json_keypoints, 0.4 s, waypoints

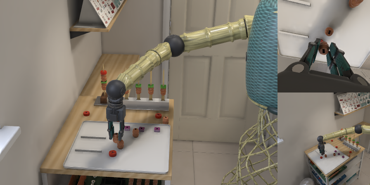R 756 312 112, 2 1 -100, -100 -4 -2, 31. Base. Camera 287 1757 1049, 22 -88 -43, -97 -24 0
{"arm": {"points": [753.8, 310.6, 231.9, 781.3, 312.8, 112.4, 730.5, 310.6, 111.5]}, "base": [0.0, 0.0, 0.000]}

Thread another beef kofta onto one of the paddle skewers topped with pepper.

{"arm": {"points": [730.5, 222.6, 279.0, 751.6, 229.2, 159.1, 710.4, 217.2, 158.9]}, "base": [0.1, 0.0, 0.000]}
